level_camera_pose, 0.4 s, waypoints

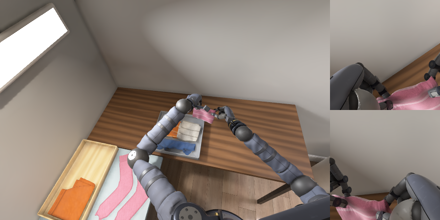R 177 780 562, -68 55 48, 44 -21 87, 0, tips 16 39 124, 17 53 125, 7 45 63, -10 43 56, -22 42 51. L 100 758 597, 22 96 15, -35 22 -91, 0, tips 15 -41 123, 17 -55 124, 7 -45 62, -10 -43 56, -22 -42 51. Base. Camera 972, -11 78 61, 99 14 0
R544695391432555548544479587000t500500500i500500500m500500500r500500500l500500500 L525689399522596515465522409000t500500500i500500500m500500500r500500500l500500500 B500500500

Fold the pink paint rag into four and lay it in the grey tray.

R530698398434564538531477592000t503528486i505473486r499500499 L509696404532594515473524407000t504474487i505525487
